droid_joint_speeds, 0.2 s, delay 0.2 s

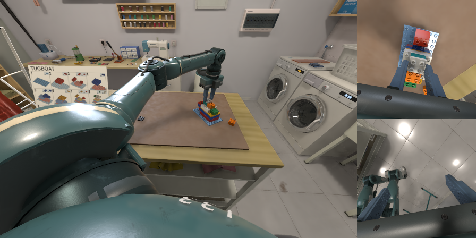R joints 29 104 -10 120 -69 101 -153, 302 -413 229, 0 0 -100, 0 -100 0, 110. L joints 91 37 -87 51 89 -94 87, 604 343 119, -1 -1 -100, 95 -30 0, 33. Torso joints 407. Base. Head 45 41. Camera 89 60 462, 53 53 -66, 71 -71 0

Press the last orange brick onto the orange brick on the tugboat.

[0.00, 0.00, 0.00, 0.00, 0.00, 0.00, 0.00, 0.00, -0.06, -0.43, 0.06, -0.17, -0.05, -0.01, 0.72, 0.73, 0.000, 0.000, 0.000, 0.00, 0.00, 0.00]
